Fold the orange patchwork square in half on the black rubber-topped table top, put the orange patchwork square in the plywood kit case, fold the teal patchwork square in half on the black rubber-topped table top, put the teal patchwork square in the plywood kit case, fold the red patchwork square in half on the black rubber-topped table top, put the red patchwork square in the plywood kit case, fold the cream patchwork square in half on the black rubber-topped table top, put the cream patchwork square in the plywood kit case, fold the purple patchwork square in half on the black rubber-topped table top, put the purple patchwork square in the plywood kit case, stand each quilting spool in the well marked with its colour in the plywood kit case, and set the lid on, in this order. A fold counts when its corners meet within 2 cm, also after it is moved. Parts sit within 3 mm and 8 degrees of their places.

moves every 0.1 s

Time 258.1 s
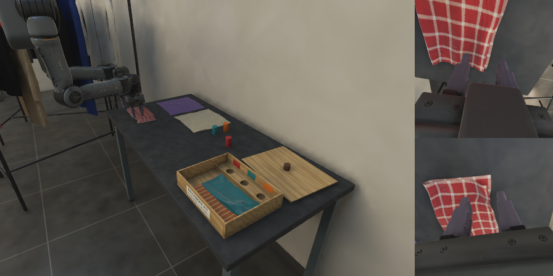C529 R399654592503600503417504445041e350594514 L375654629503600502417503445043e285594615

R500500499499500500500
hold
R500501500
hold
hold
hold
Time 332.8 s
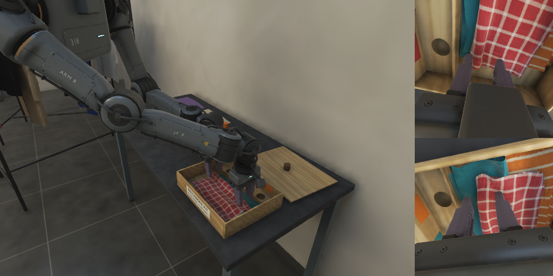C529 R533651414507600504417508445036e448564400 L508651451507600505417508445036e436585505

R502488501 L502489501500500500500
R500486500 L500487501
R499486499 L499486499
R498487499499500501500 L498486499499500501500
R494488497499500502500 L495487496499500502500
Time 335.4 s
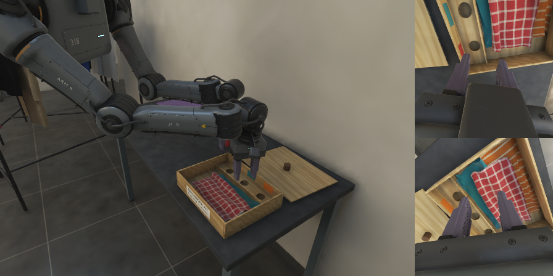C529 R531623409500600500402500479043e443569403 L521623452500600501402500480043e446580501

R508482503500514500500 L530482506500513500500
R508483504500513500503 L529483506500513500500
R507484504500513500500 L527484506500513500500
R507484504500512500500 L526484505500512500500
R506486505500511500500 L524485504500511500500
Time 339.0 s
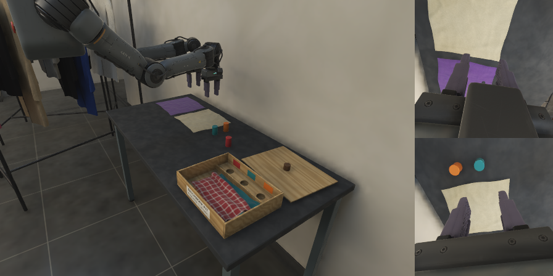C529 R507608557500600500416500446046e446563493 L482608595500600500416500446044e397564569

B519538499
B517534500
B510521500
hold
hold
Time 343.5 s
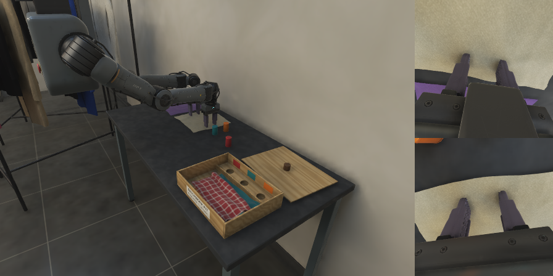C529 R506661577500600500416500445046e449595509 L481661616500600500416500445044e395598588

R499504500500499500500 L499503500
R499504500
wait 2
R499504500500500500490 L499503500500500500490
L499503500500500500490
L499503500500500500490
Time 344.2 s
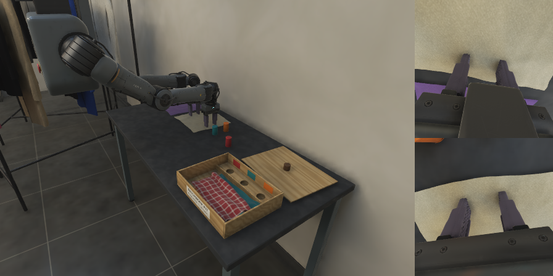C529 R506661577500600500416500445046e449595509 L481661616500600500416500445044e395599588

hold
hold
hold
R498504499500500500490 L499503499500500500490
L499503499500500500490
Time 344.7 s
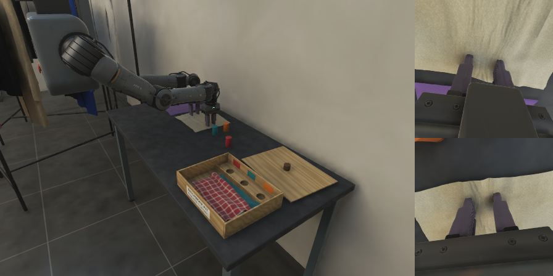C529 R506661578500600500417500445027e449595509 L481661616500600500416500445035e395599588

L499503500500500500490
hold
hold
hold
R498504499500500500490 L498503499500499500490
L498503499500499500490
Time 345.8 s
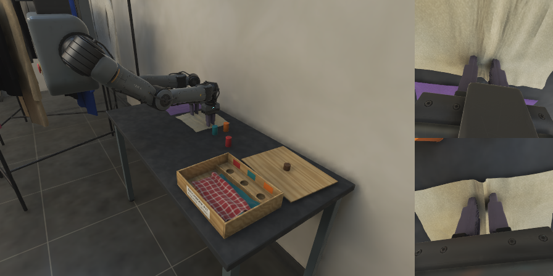C529 R506661578500600500417500445018e449595509 L481661616500600501417500444017e395599588

hold
R499504499500500500491 L499503500499500500492
hold
hold
hold
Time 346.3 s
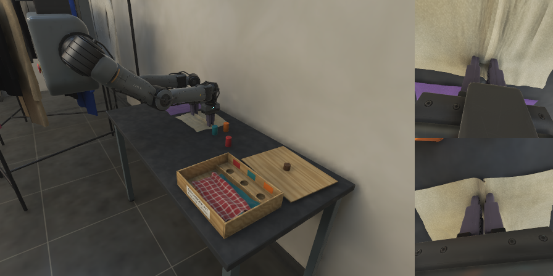C529 R506661578500600500417500445009e449595509 L481661616500600500417500444016e395599588

hold
hold
R499503499500500500495
R499503499500500500495
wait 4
L498502499
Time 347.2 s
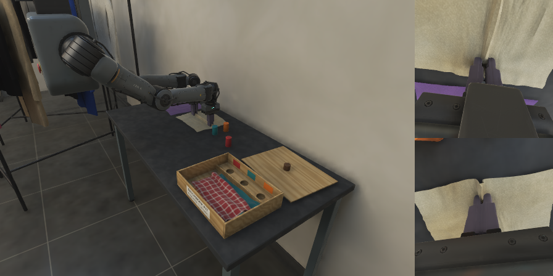C529 R506661578500600500417500445002e449595509 L481661616500600500417500444008e395599588

hold
L499503499500500500495
hold
hold
hold
hold
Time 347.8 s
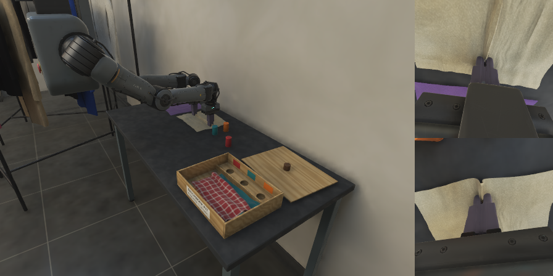C529 R506661578500600500417500445002e449595509 L481661616500600500417500444002e395599588

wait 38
L499502499
hold
R499502499
L499501499
hold
hold
L499501500
R499498499e499498500 L499498500e500497499
R499492499e499491500 L499491500e500491499
R500484499e500483500 L500484500e500483500
R501478500e500480500 L501478500e500479500
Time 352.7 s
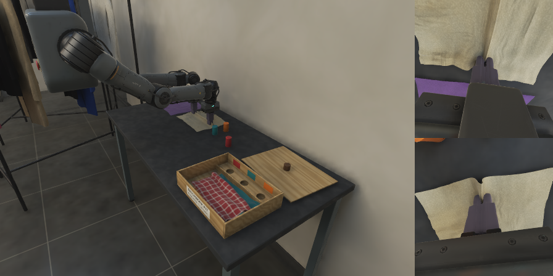C529 R505657577500600500417500445002e448591509 L481657615500600500417500444002e395595587

R500474500e499480500 L500473501e500479500
R499475500e500480500 L499474500e500479500
R499479500e500479500 L499479500e500479500
R500479499e500479500 L500480500e500479500
R500479500e500479500 L500480500e500479500
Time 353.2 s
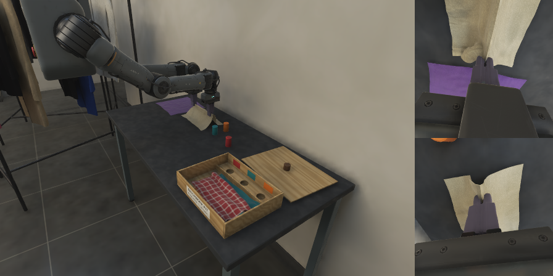C529 R505644577500600500417500445002e448580509 L481644616500600500417500444002e395583587

R501481500e501478500 L500480500e500479500
R500481500e501479500 L500480500e500479500
R500480499e500480500 L500481500e501479500
R500479500e500479500 L500480500e500479500
R500480500e500479501 L500480500e500479500
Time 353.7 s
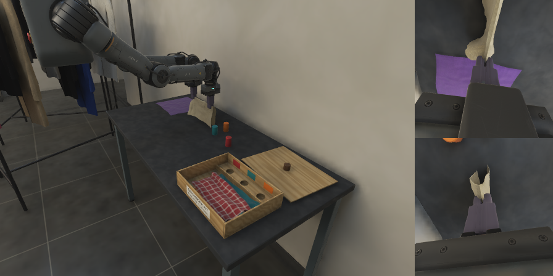C529 R505633577500600500417500445002e448568509 L481633615500600500417500444002e395572587

R500484500e500479501 L500483500e500479501
R500490500e501483500 L500490500e501483501
hold
hold
hold
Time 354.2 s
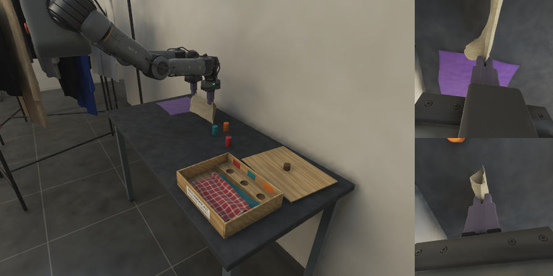C529 R505628577500600500417500445002e448562509 L481628616500600500417500444002e395565587

hold
hold
hold
hold
hold
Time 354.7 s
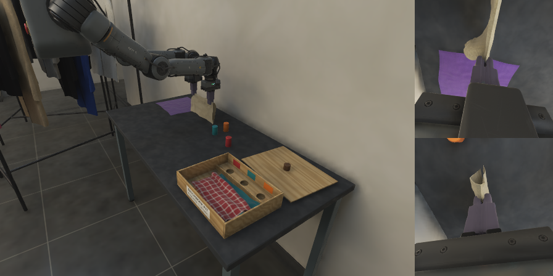C529 R505628577500600500417500445002e448562509 L481628615500600500417500444002e395565587

R500500500
hold
hold
hold
hold
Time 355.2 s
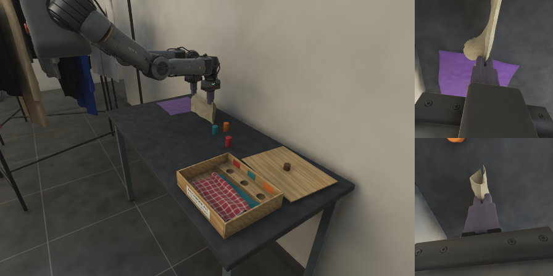C529 R505628577500600500417500445002e448562509 L481628615500600500417500444002e395565587

hold
hold
hold
hold
hold
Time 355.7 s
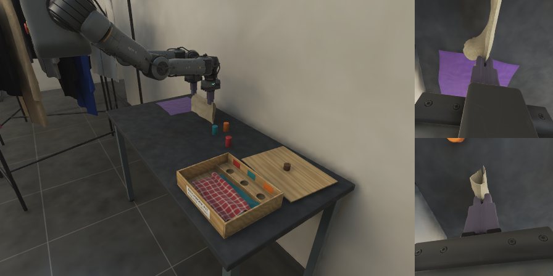C529 R505628577500600500417500445002e448562509 L481628616500600500417500444002e395565587

hold
hold
hold
R499500499 L499500500
R494500495 L494500496
R488500491 L488500491
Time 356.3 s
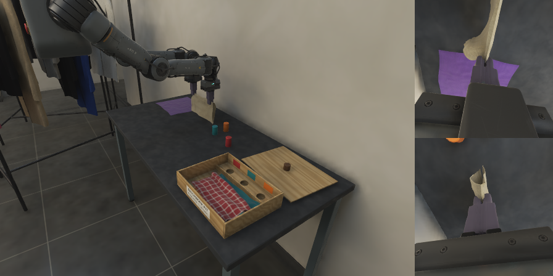C529 R505628577500600500417500445002e447564508 L480627615500600500417500444002e394567587

R483501487 L482501487500501501500
R480500485 L479500485
R479500483500501501500 L478500484
R477500482 L477501483
R476500482 L477501483500501500500
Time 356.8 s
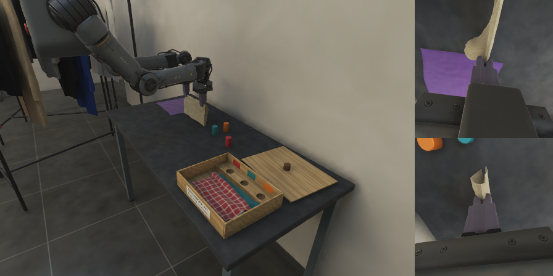C529 R494628568500600500416500446002e436576501 L469628606500600500416500445002e383578580

R477500482 L477500483
R478500483500501500500 L478500484
R480500484 L480500485
R483500487 L483500487
R487500490 L486500490
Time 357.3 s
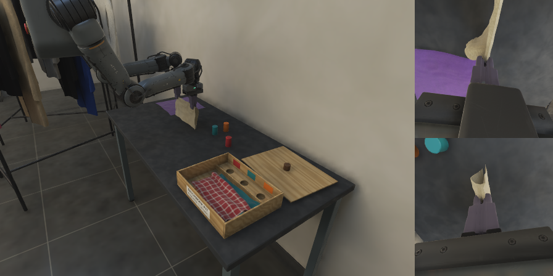C529 R482627559500600501416500446002e423585494 L457628598500600500416500446002e371586573

R493500494 L492500495
hold
hold
R501500500 L501499500500501500500
L500500500
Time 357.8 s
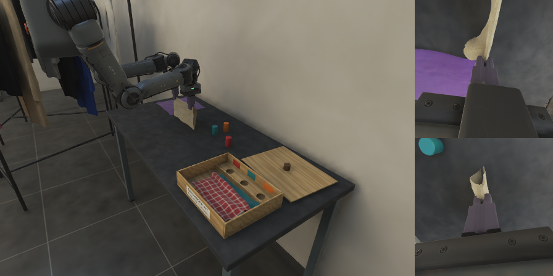C529 R480627558500600500416500446002e421586493 L456627596500600500415500447002e369587572

hold
hold
hold
Re502502494
hold
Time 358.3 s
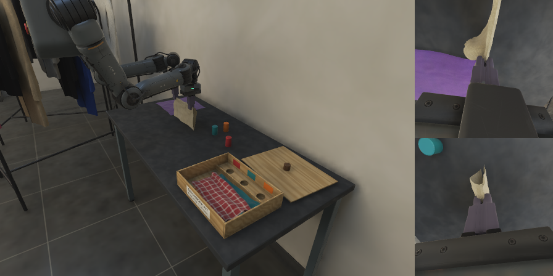C529 R480627558500600500416500446002e421586492 L455628596500600500415500447002e370587572

Re503502493
hold
hold
hold
hold
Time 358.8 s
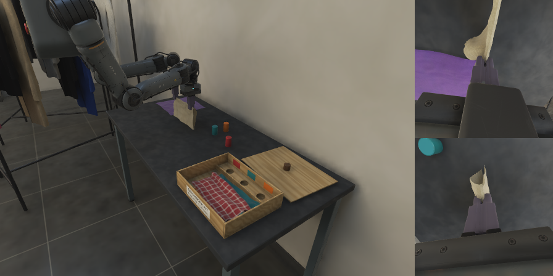C529 R480628558500600500416500446002e422586490 L455628596500600500415500447002e370587572

B496495500
B489487501
B481478501
B474470501
B468463501
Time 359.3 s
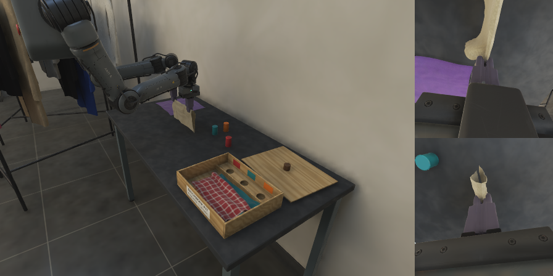C529 R478627547500600500416500446002e420586479 L454627585500600500415500447002e368587561

B463457502
B460453502
B459452502
B460453501
B462456501
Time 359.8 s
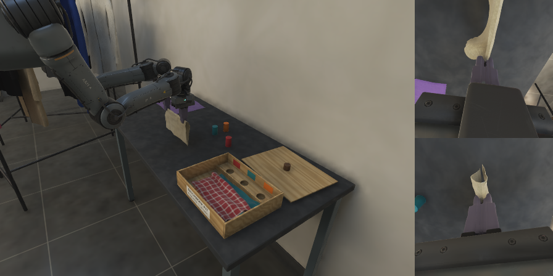C529 R473628514500600500416500446002e416586446 L448628552500600500416500446002e363587528

B466461502
B472467502
B478474501
B486483500
B494493500
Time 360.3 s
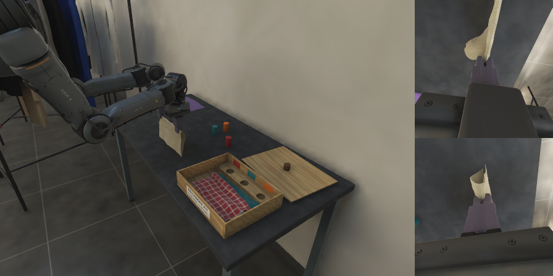C529 R470628492500600500416500445002e413587425 L445628530500600500416500446002e360587506

hold
hold
hold
hold
hold
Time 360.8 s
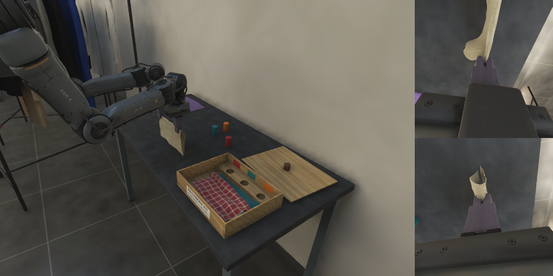C529 R470628493500600500416500445002e413586425 L445628531500600500416500446002e360587506

hold
hold
hold
L500500500
hold
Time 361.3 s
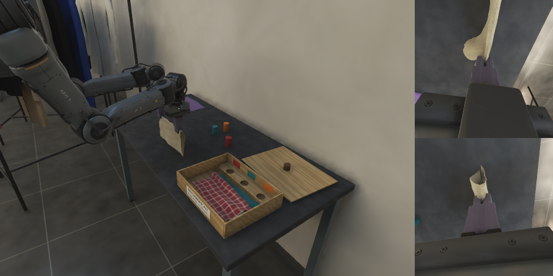C529 R470628493500600500416500445002e413586424 L445628531500600500416500446002e360587506

R500500500
hold
hold
hold
hold
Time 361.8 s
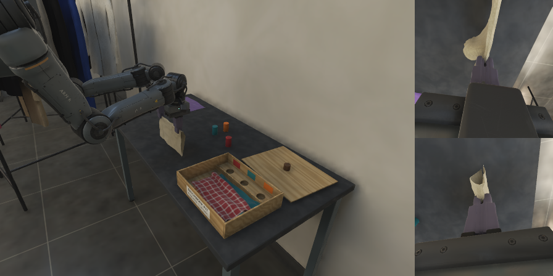C529 R470628493500600500416500445002e413586424 L445628531500600500416500446002e360587506

hold
hold
hold
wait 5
R500501500 L500501500
R498505499501500499500 L498505499501500499500
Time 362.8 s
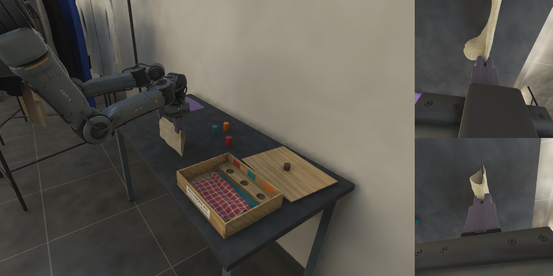C529 R470628493500600501416500445002e413586424 L445628531500600500416500446002e360587506

R497510498501500497500 L496510498502499498500
R495513497501500497500 L494513496502499497500
R495514497502500496500 L495514497502500496500
R493515495504500493500 L493515496504500494500
R490516492506500490500 L489516493506499491500
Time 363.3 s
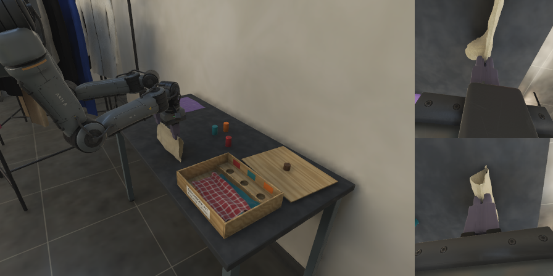C529 R467635491510599506417511446002e410590416 L442635529509599506417511445002e351590506

R487516490507500489500 L486516491507500489500
R486514491508500490500 L486514491507500489500
R488512493508500490500 L488512493507500489500
R489512493507500489500 L488512493507500489500
R488514492507499489500 L488514491507500489500
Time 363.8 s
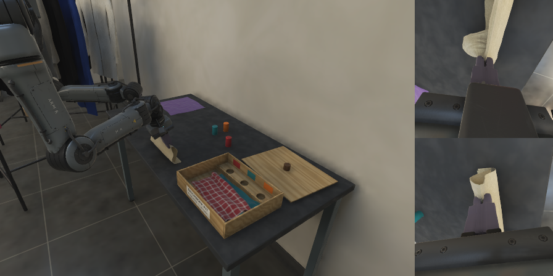C529 R460643486530593519422535449002e411592393 L435643524529594520422535448002e330592516

R486514491507500489500 L487514490507500489500
R485514492508500489500 L487513490507500489500
R486514491508500489500 L486514491507500489500
R486513490507499490500 L486514491507501490500
R486513491506499491500 L485513491506501491500
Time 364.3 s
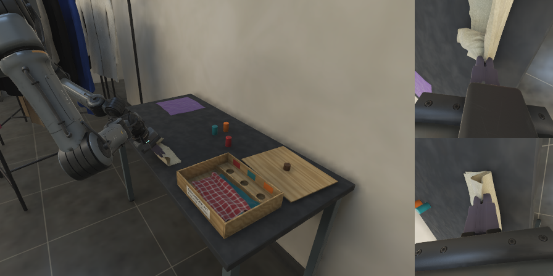C529 R452650481548582532432557455002e429584377 L427650519547582532431557455002e324584539

R486513491505500492500 L486513491505500491500e506495509
R487512491505500492500 L486513491505500492500
R488510491504500494500 L487510491504500494500
R489508492503500495500 L489508493503500495500
R489508493502500496500 L490508494503500496500
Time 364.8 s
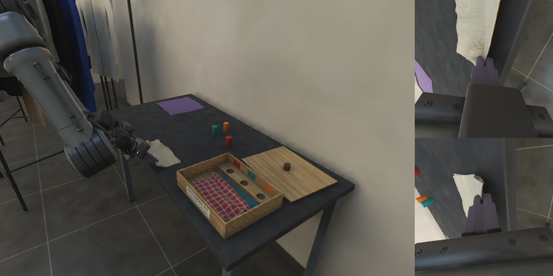C529 R445656477557573538439569460002e432583379 L420656515557573537439568460002e326583541

R489508494502500496500 L489508494503500497500
R491506494 L491506494502499498500
R493504495 L493504495
R494504496500501500500 L494503495
R494504496 L494503496
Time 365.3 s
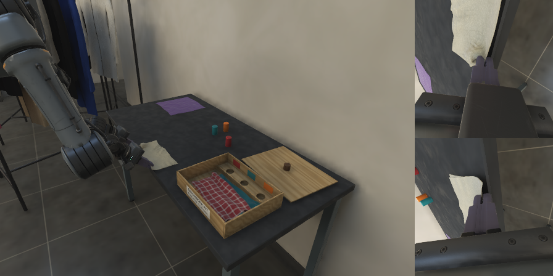C529 R441659474559571539441571461002e429584380 L416659512559571539441571461002e325585538

L495502498
R499500499
L501500500
hold
hold
hold
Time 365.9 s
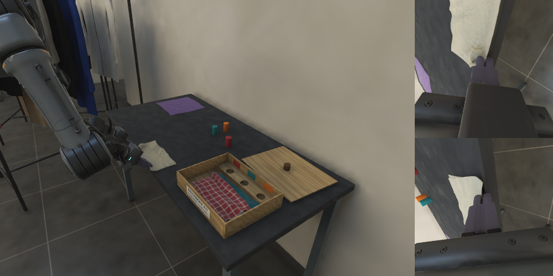C529 R440659473559571539441571461002e428585380 L415659511559571539441571461002e325585537

R499501499 L498501499
R497502498500500500518 L497501498500500500518
L497502498
R499501499
hold
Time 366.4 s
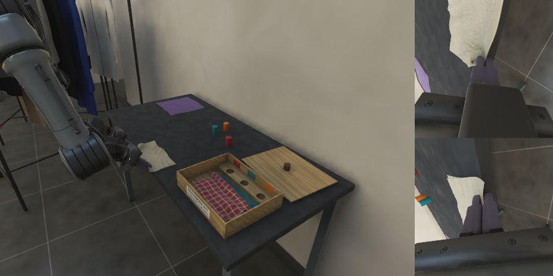C529 R439660473559571539441571461013e428585379 L414660511559571539441571461005e325585537

hold
hold
R500500500500500500520 L500500500500500500520
hold
hold
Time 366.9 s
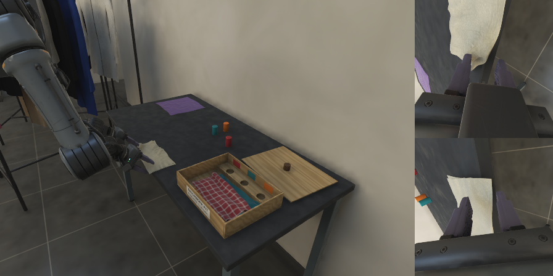C529 R440660473559571539441571461040e428585379 L414660511559571539441571461040e325585537

hold
R500500500500500500518 L500500500500500500518
hold
hold
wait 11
R503499502500500500515 L504500501500500500515
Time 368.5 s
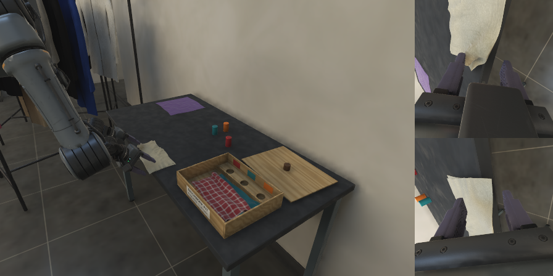C529 R440660473559571539441571461058e428585379 L414660511559571539441571461058e325585537

R506499504500500500530 L507499502500500500530
R508498505 L509498503
R507499505500500500531 L509499504500500500531
R508504505 L509503505
R509508506500500500521 L509508506500500500532
